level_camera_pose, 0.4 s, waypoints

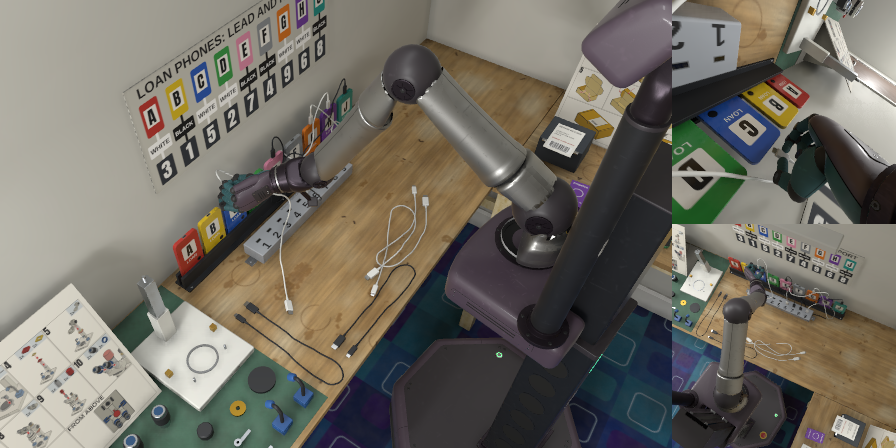R -256 998 959, -79 21 58, -53 24 -81, 2, tips 18 34 107, 19 56 108, 6 45 63, -10 43 56, -22 42 51. Base. Camera 1168, 0 76 65, 100 0 0
R436750490421521558447524419002t500500500i500500500m500500500r500500500l500500500 B500500500

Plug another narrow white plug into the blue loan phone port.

R436751490421521558447523419000t502519489i504482488
